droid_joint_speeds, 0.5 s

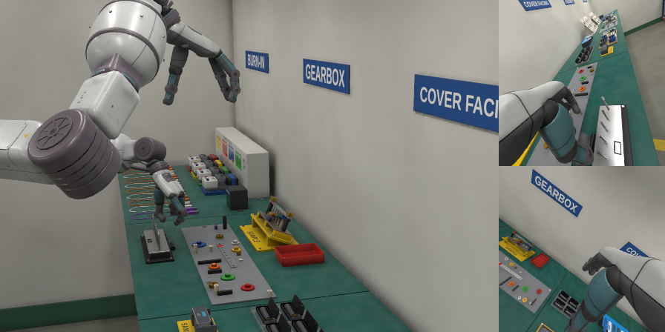R joints 112 59 -48 117 -104 105 -131, 630 -289 540, 0 0 -100, 100 0 0, 119, tips 21 -14 152, 30 130 154, 6 130 155. L joints 64 56 -47 108 85 -60 -27, 649 204 89, -2 -7 -100, -44 90 -6, 30, tips 24 -23 135, 25 -93 137, 9 -54 93. Torso joints 473. Base. Camera 266 -1655 691, 32 92 -22, 94 -34 -2

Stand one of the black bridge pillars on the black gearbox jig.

[0.00, 0.00, 0.00, 0.00, 0.00, 0.00, 0.00, 0.00, 0.000, 0.000, 0.000, 0.000, 0.000, 0.000, 0.000, 0.000, 0.000, 0.15, -0.20, -0.07, -0.39, 0.37, -0.50, -0.82, 0.75, 0.000, 0.000, 0.000, 0.000, 0.000, 0.000, 0.000, 0.000, 0.000, 0.000, 0.000, 0.000, 0.000]
